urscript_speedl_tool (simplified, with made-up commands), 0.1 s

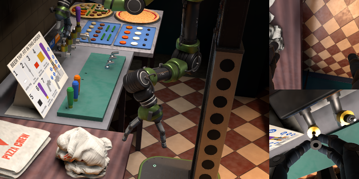R -325 792 1933, 2 100 3, 47 -3 88, 10, tips 0 -13 145, 12 15 146, -12 13 147. L 90 891 1180, -12 98 -15, 99 10 -13, 126, tips 0 75 145, 12 -74 147, -12 -74 147. Base. Camera 994, 3 50 87, 100 -6 0

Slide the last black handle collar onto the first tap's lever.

right: speedl(in_tool([-0.006, -0.003, 0.023, 0.00, 0.00, 0.00]), a=5)
right: rq_move(255)
right: set_thumb([0.000, 0.000, 0.000])
right: set_index([0.000, 0.000, 0.000])
right: set_middle([0.000, 0.000, 0.000])
left: speedl(in_tool([0.000, 0.000, 0.000, 0.00, 0.00, 0.00]), a=5)
left: rq_move(0)
left: set_thumb([0.000, 0.000, 0.000])
left: set_index([0.000, 0.000, 0.000])
left: set_middle([0.000, 0.000, 0.000])
set_base([0.000, 0.000, 0.00])
